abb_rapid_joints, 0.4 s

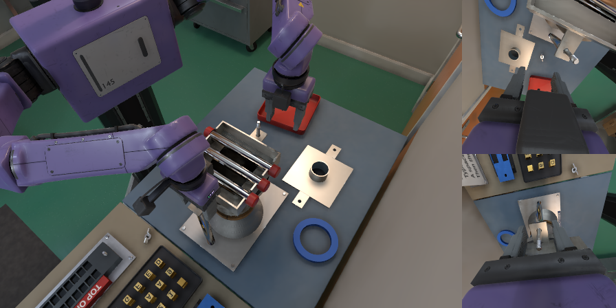R joints 110 24 80 80 -36 -111 -12, 551 -84 253, 0 0 -100, -98 -22 0, 51. L joints 135 36 51 94 -26 -96 4, 520 190 272, 0 0 -100, -92 -38 0, 56. Torso joints 740. Base. Camera 805 -171 823, -45 31 -84, 65 76 -6
T_ROB_R: MoveAbsJ [109.8,24.2,79.7,79.7,-35.9,-111.4,-12.4], vmax, fine, tool0;
T_ROB_R: g_MoveTo 51.4;
T_ROB_L: MoveAbsJ [135.2,35.9,50.8,94.2,-26.1,-96.3,4.4], vmax, fine, tool0;
T_ROB_L: g_MoveTo 55.7;
Set_torso [740.3];
Set_base [0.0,0.0,0.0];

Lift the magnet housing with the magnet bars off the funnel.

T_ROB_R: MoveAbsJ [109.7,24.2,79.7,79.8,-36.1,-111.2,-12.5], vmax, fine, tool0;
T_ROB_L: MoveAbsJ [132.6,29.2,55.3,95.2,-25.9,-93.5,1.5], vmax, fine, tool0;
T_ROB_L: g_MoveTo 51.7;
Set_base [0.1,0.0,0.0];
